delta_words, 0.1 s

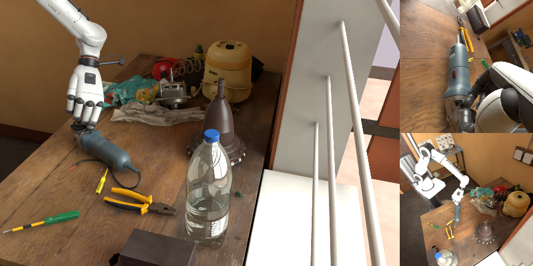R -355 686 1031, -29 95 -10, 32 0 -95, 0, tips 24 53 154, 26 81 157, 9 61 100, -13 57 88, -30 56 80. Base. Camera 1511, 2 56 83, 100 -3 0

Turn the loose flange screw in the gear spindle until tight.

R left 1 away 1 ccw 8t500500500i500499500m500501504r499500503l500499503 B500500500
